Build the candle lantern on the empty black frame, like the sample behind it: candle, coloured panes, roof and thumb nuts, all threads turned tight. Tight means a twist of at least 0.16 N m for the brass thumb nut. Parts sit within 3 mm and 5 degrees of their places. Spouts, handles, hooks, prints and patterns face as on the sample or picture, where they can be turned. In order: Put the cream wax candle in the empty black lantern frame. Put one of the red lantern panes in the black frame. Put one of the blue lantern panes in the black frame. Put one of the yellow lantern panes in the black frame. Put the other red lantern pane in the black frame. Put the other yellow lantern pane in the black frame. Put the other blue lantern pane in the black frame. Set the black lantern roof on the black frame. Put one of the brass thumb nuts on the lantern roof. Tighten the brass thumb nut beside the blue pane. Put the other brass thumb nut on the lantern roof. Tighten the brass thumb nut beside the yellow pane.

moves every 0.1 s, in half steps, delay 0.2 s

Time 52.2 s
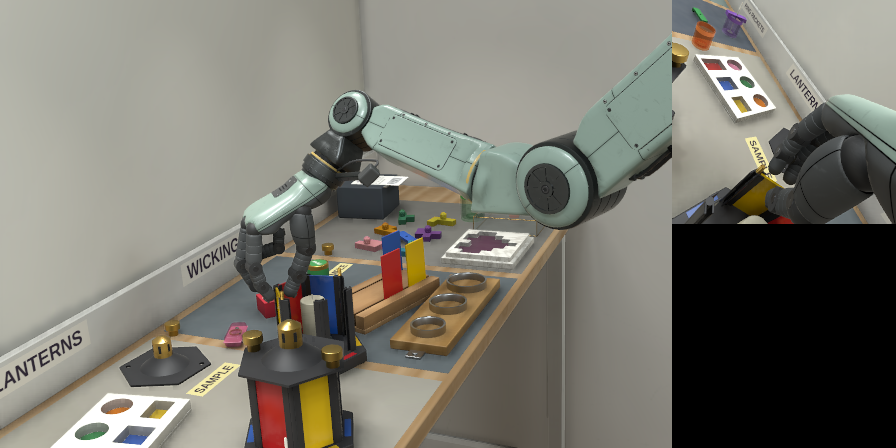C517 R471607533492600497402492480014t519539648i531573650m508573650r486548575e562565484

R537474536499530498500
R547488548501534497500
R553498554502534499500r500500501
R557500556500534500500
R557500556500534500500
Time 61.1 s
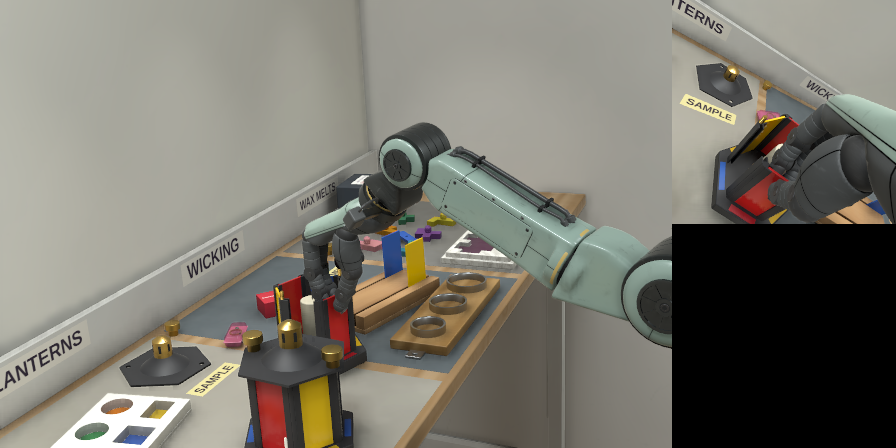C517 R491614526494599508430490571000t520547648i530564650m508564650r486552567e583589454

hold
Rt500499500i500501500m500501500
R500500500i500501500m500501500
R500494500t500495500i500506500m500506500r500500501
R500482500t500493500i500507500m500508500r500498505
R500462500r500499506
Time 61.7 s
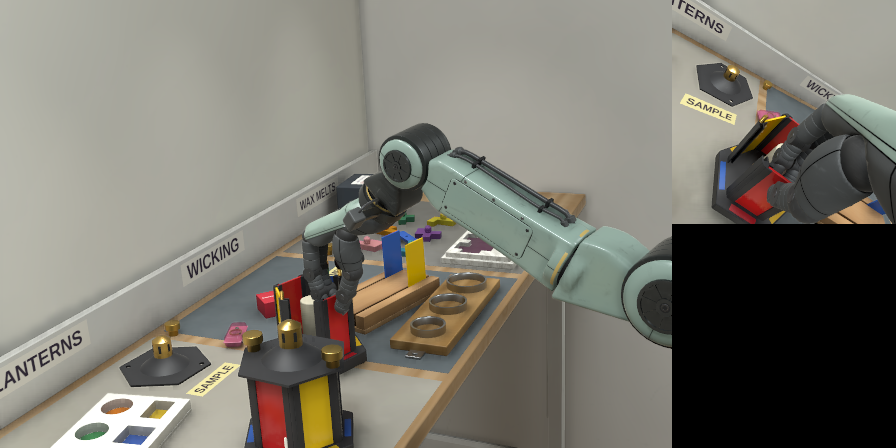C517 R491614526494599508430490571004t519544648i530568650m508567650r486552567e583589454

R501446502t500498500m500503500r500499506
R506440513r500499506
R513442527r500498505
R527460549497498499500r500498504
R538478571r500499503
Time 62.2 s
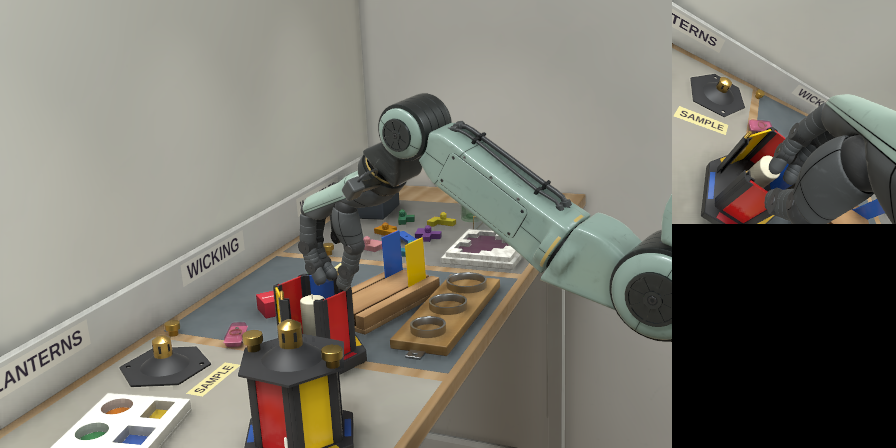C517 R492600529494599508430490571015t519539648i530573650m508574650r486549577e579586458

R545492583499500498500
R548498588499500498500
R549500589
R548500588499498498500
R548498588
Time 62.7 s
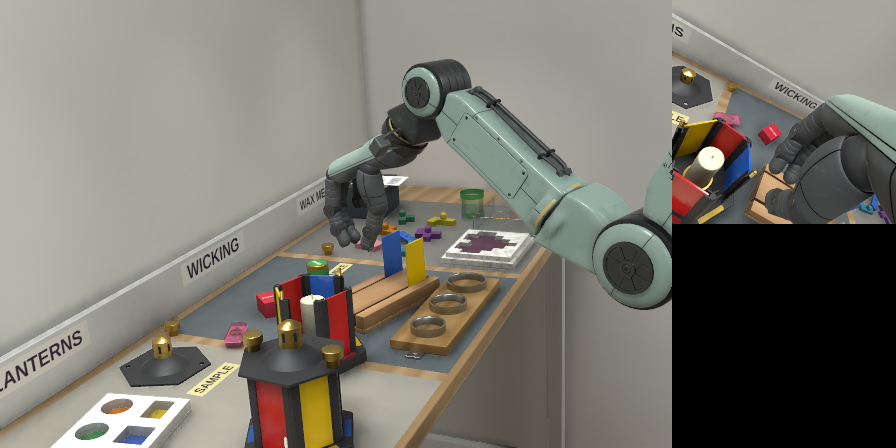C517 R503597549495600506429492570015t519539648i530573650m508574650r486548580e580582471

R548500588
R548500588500500500500
R547500586
R543506579500500500500
R538516571
